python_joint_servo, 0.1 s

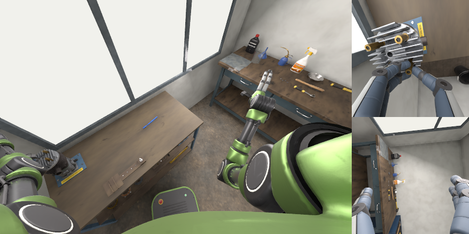R joints 40 10 121 0 -80 0, 547 -611 537, 77 -64 0, 0 0 100, 126, tips 0 -87 139, 12 86 140, -12 85 140. L joints 51 53 30 -25 -104 -40, 455 752 271, 12 13 -98, -98 -17 -14, 0, tips 0 11 145, 12 -8 146, -12 -5 145. Torso joints 834. Base. Camera 104 -13 1029, 56 -13 -82, -22 -98 0
right.servo_j([0.704, 0.169, 2.110, 0.006, -1.405, -0.006])
right.gripper.move(0.126)
right.move_thumb(0.000, -0.087, 0.139)
right.move_index(0.012, 0.086, 0.140)
right.move_middle(-0.012, 0.085, 0.140)
left.servo_j([0.891, 0.932, 0.516, -0.433, -1.807, -0.699])
left.gripper.move(0.000)
left.move_thumb(0.000, 0.011, 0.145)
left.move_index(0.012, -0.008, 0.146)
left.move_middle(-0.012, -0.005, 0.145)
torso.move(0.834)
base.move(0.000, 0.000, 0.000)

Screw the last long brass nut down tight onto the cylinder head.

right.servo_j([0.707, 0.169, 2.109, 0.009, -1.403, -0.008])
right.move_index(0.012, 0.087, 0.139)
right.move_middle(-0.012, 0.086, 0.139)
left.servo_j([0.853, 0.837, 0.690, -0.661, -1.651, -1.236])
left.move_thumb(0.000, 0.000, 0.140)
left.move_index(0.012, 0.001, 0.142)
left.move_middle(-0.012, 0.001, 0.142)
